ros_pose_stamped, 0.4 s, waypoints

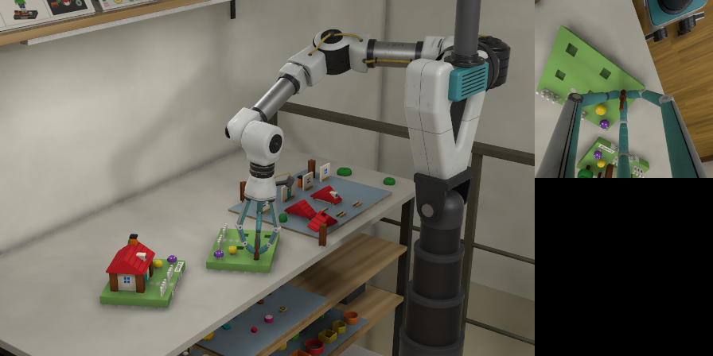R 359 272 53, 6 2 -100, -64 77 -3, 10, tips 0 -13 199, 9 5 199, -10 5 199. Base. Camera -922 1676 1001, 62 -69 -37, -75 -66 0
pose: {position: {x: 0.3585, y: 0.2722, z: 0.0535}, orientation: {x: -0.340, y: 0.940, z: -0.003, w: 0.033}}
gripper: {position: 0.0100}
thumb: {thumb_x: 0.0000, thumb_y: -0.0134, thumb_z: 0.1990}
index: {index_x: 0.0090, index_y: 0.0047, index_z: 0.1994}
middle: {middle_x: -0.0096, middle_y: 0.0047, middle_z: 0.1994}
base: {forward: 0.0000, left: 0.0000, turn_left: 0.000}

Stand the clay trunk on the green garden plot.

pose: {position: {x: 0.3589, y: 0.2725, z: 0.0443}, orientation: {x: -0.340, y: 0.940, z: -0.003, w: 0.033}}
gripper: {position: 0.0000}
thumb: {thumb_x: 0.0000, thumb_y: -0.0083, thumb_z: 0.1972}
index: {index_x: 0.0031, index_y: 0.0013, index_z: 0.1973}
middle: {middle_x: -0.0032, middle_y: 0.0008, middle_z: 0.1972}
